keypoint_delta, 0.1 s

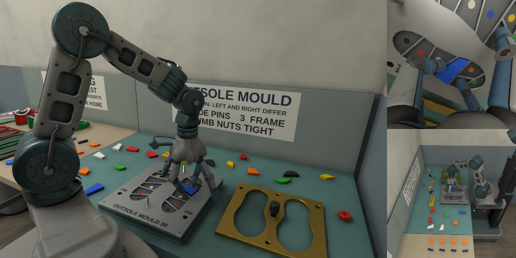R -16 400 615, 0 100 0, 64 0 77, 35, tips 0 -27 157, 103 0 153, 0 27 157, -103 0 153. Base. Camera 450, 0 34 94, 100 0 0

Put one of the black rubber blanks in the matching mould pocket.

R505487514506501491495501509t500498500i512500493m500502500r490500493 B500500500
